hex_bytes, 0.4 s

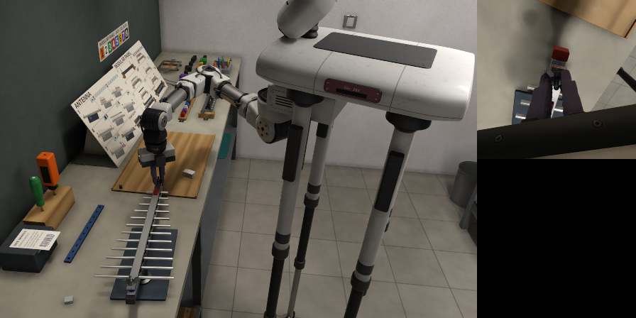R -236 791 1115, 0 100 -1, 88 1 47, 13. Base. Camera 917, 2 53 85, 100 -4 0

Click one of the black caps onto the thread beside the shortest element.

7FF7FD7FB800800800C2B800800800
